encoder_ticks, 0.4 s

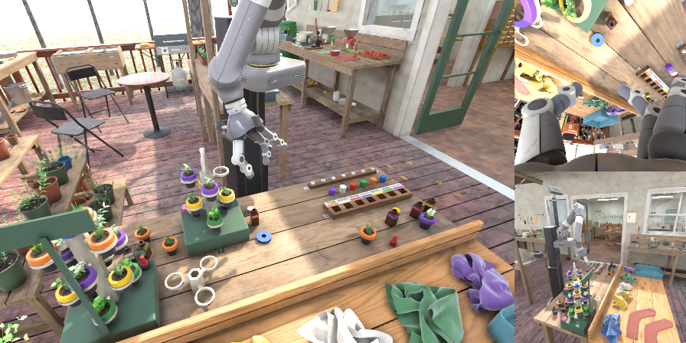R joints 20 40 -38 125 -88 -51 -33, 409 -315 1078, 35 11 -93, -30 96 0, 63, tips 0 -44 176, 30 121 160, 0 42 178, -30 123 159. Torso joints 995. Base. Camera 965 -741 1520, -66 51 -55, 62 78 -2
2273,2502,1610,3472,1045,1462,1674,63,0,-44,176,30,121,160,0,42,178,-30,123,159,995,0,0,2048

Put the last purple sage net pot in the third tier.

2104,2510,1673,3494,1130,1628,1797,64,0,-45,176,30,125,156,0,43,178,-30,125,157,995,0,0,2048
